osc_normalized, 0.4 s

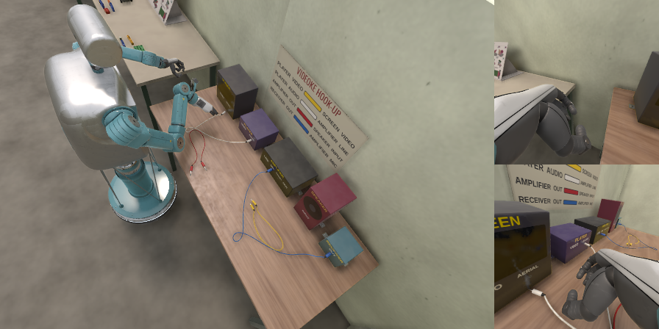R 536 -49 101, 51 16 -85, 31 -95 0, 15, tips 17 25 106, 17 68 108, 6 44 74. L 501 275 115, 45 -45 -77, -71 -71 0, 15, tips 17 -26 107, 17 -68 108, 6 -43 74. Base. Camera 81 -912 1196, 35 37 -86, 85 -51 13

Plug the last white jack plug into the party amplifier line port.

[0.000, 0.000, 0.000, 0.000, 0.000, 0.000, 0.68, 0.000, 0.000, 0.000, 0.000, 0.000, 0.000, 0.000, 0.000, 0.000, 0.000, 0.000, 0.000, 0.000, 0.000, 0.000, 0.70, 0.000, 0.000, 0.000, 0.000, 0.000, 0.000, 0.000, 0.000, 0.000, 0.000, 0.186, 0.000]
